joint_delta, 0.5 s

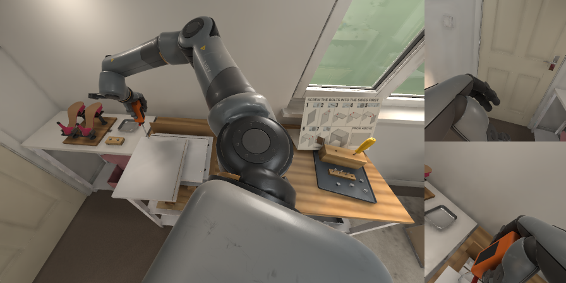R joints 93 72 -109 72 -106 64 -88, 654 -428 1035, 4 1 -100, 45 -89 1, 36, tips 16 21 124, 26 72 125, 6 73 124, -14 66 121. L joints 74 93 -68 138 -136 65 -38, 521 169 1137, 52 -48 -71, -68 -74 0, 49, tips 17 -14 124, 27 -80 125, 6 -80 125, -16 -81 121. Torso joints 730. Base. Head -64 49. Camera 83 -69 1486, 28 -59 -76, -90 -43 0

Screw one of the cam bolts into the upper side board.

R497499500497504499498485t506535488i498476492m499490497r500500500 L500498500498500501499501t500500500i500500500m500500500r500500500 B500500500 E500500
